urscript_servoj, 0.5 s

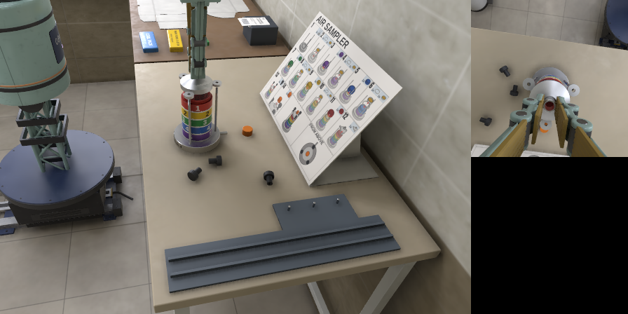R joints 49 37 99 0 44 -49, 549 -589 220, 0 1 -100, -1 100 1, 21. Torso joints 151. Base. Camera 430 -1360 632, 22 72 -66, 97 -23 7
servoj([0.8510, 0.6512, 1.7330, 0.0068, 0.7601, -0.8628])
rq_move(225)
set_torso([0.151])
set_base([0.000, 0.000, 0.0000])

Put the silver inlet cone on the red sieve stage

servoj([0.8455, 0.6552, 1.7393, -0.0064, 0.7465, -0.8486])
rq_move(240)
set_base([0.000, 0.000, -0.0002])
